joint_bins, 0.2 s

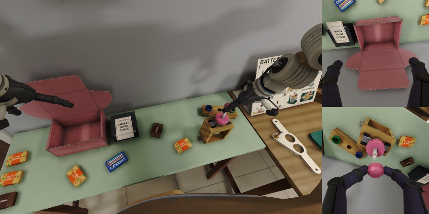R joints 114 71 -124 130 -60 -12 33, 354 -357 242, 32 12 -94, -36 93 0, 25, tips 0 -21 145, 0 21 146. L joints 118 37 -110 115 -72 0 73, 438 249 332, 34 -2 -94, 7 100 0, 126, tips 0 75 146, 0 -74 147. Torso joints 650. Base. Camera 88 -20 692, 59 -16 -80, -26 -97 0

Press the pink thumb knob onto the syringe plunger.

128 128 128 128 128 128 128 21 128 128 128 128 128 128 128 128 128 128 128 128 128 255 128 128 128 128 128 128 128 128 128 128
